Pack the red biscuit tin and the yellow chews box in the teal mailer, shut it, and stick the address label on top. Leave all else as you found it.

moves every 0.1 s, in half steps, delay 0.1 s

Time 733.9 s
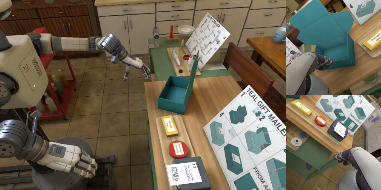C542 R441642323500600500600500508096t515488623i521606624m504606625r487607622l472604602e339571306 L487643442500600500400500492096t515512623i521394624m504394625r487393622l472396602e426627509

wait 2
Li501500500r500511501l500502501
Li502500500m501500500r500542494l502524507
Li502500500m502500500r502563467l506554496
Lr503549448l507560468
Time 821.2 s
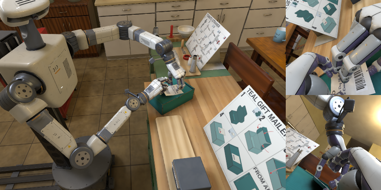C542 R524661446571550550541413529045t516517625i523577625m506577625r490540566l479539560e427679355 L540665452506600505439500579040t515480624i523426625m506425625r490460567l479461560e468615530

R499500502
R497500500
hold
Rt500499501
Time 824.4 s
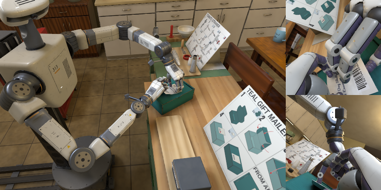C542 R522661446558550564533413537046t515516625i523577625m506577625r490540566l479539560e434668344 L538669453506600505439499579040t514480624i523426625m506425625r490460567l479461560e468616532

L500516503
hold
Lt502501500
hold
Lt503501500
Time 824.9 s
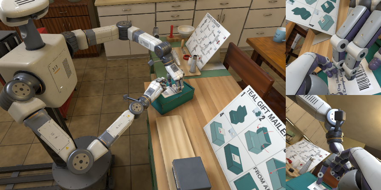C542 R520661445558550564534413537046t515516625i523577625m506577625r490540566l479539560e433668343 L538669453506600505439499579040t514480624i523426625m506425625r490460567l479461560e468616532

hold
R506502499 Lt503501501
hold
R504502501
hold
Lt503502501
hold
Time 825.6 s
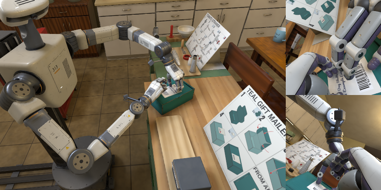C542 R521661445558550564533413537046t515516625i523577625m506577625r490540566l479539560e433668343 L538669454506600505439499579040t515480624i523426625m506425625r490460567l479461560e468616532

R497498495500506500500 L500506503
R487494481500518500500 L500490503t503502500
R477490471500528500500 L508482506498500499500
R472486467500532500500 L523482513t500501500
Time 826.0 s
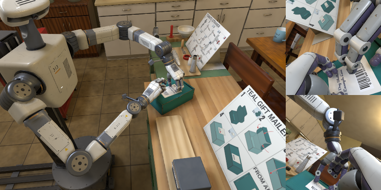C542 R519661443563550560537413534046t515516625i523577625m506577625r490540566l479539560e431670342 L539668454505600505439499579041t517481625i523426625m506425625r490460567l479461560e467616532

R476484463500528500500 L527500514t498499500
R488482454500518500500 L516524508
R499482448 L506530502
R504480441 L500520500
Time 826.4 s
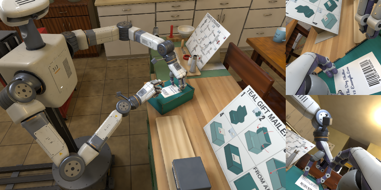C542 R515657434572550548542413528046t515516625i523577625m506577625r490540566l479539560e423675341 L543668456506600504439500579041t516481625i523426625m506425625r490460567l479461560e468616531

R503484456 L498506499t499499500
R505494478 L498490499
L479482488
L442482470e488482521
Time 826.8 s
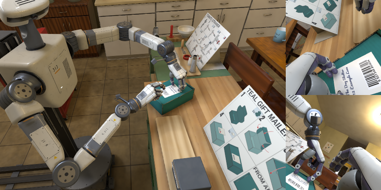C542 R516655426572550549542413528046t515516625i523577625m506577625r490540566l479539560e421672334 L542668456506600505439500579040t515481625i523426625m506425625r490460567l479461560e468617531

R497498500 L431500464e490486518
L458522479
L486530491
L501518498
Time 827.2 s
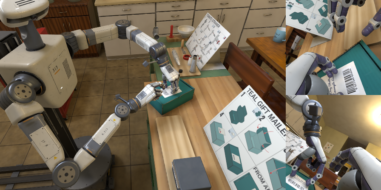C542 R515654426572550549541413528046t515516625i523577625m506577625r490540566l479539560e421672333 L532668450507600505439500579040t515481625i523426625m506425625r490460567l479461560e466615534

L502506501
L500490500
L486482491t501499500
L461482478
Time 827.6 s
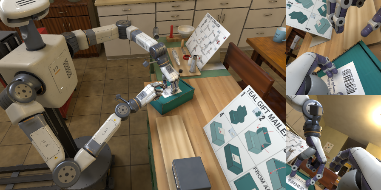C542 R516655426572550548542413528046t515516625i523577625m506577625r490540566l479539560e421672333 L532667450506600505439500579040t515481625i523426625m506425625r490460567l479461560e466615533

L452502476
L470524486
L493530497t500501500
L502518501
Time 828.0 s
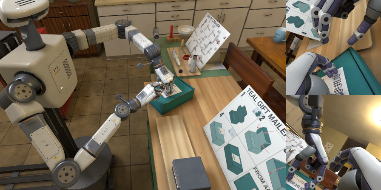C542 R516654426572550549541413528046t515516625i523577625m506577625r490540566l479539560e422672333 L524668446506600505439500579040t515481625i523426625m506425625r490460567l479461560e466615535

hold
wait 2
R489490494 L499486504t500513500i500488500m500488500
R476480488 L497458510t500516500
R469472485e491492485 L485438531e479470532
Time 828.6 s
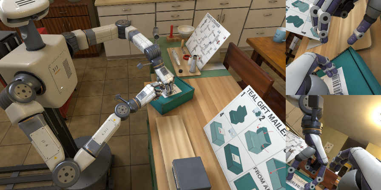C542 R515654426572550549542413528046t515516625i523577625m506577625r490540566l479539560e421671333 L524668447505600505439499579046t515483625i523423625m506422626r490460567l479461560e466615535

R466472485e490476471 L469440554t500503500e463470552
R466472488 L456450573e447480568
R467472486 L454456579t500498500e440488570
R469476488e490484474 L454462581e437490565
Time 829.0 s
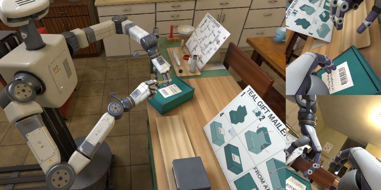C542 R508648423572550549541413528046t515516625i523577625m506577625r490540566l479539560e419667327 L519656456506600505439500579066t515495625i523414625m506414625r490460567l479461560e459610544

R470476486 L454462581t500499500e430488564
R479484491 L454460581
L457460576
L471474548
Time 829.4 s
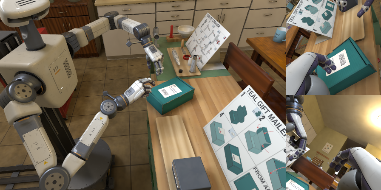C542 R502644421572550548542413528046t515516625i523577625m506577625r490540566l479539560e417664322 L510648473507600504439501579065t515494625i523414625m506414625r490460567l479461560e445608557

L489490520
hold
hold
hold
